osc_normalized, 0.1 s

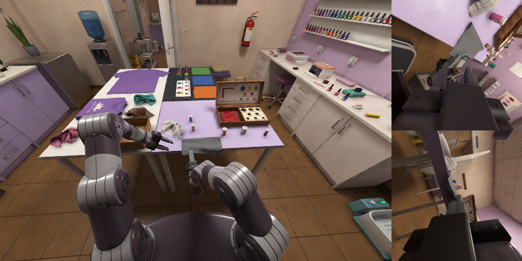R 522 -4 802, 98 11 19, -19 -1 98, 2. L 517 125 896, 12 -74 -66, 43 -56 71, 41. Base. Camera 24 -4 1506, 70 -5 -71, -6 -100 0

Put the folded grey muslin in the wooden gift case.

[0.000, 0.000, 0.000, 0.000, 0.000, 0.000, 1.00, 0.000, 0.000, 0.000, 0.000, 0.000, 0.000, 0.13, 0.000, 0.000, 0.000]
